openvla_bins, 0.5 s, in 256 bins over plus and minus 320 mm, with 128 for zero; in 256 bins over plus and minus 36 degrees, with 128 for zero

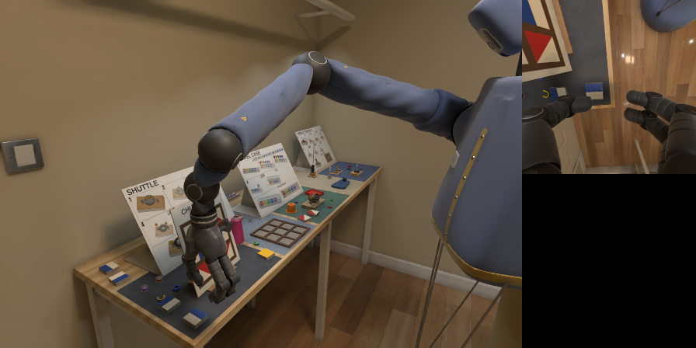R -128 280 731, 0 96 29, 74 19 -64, 50, tips 0 -37 160, 15 35 161, -15 35 161. Base. Camera 579, 0 -96 -29

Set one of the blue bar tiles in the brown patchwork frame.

117 137 136 126 109 122 83 128 128 128 128 128 128 128 128 128 128 128 128
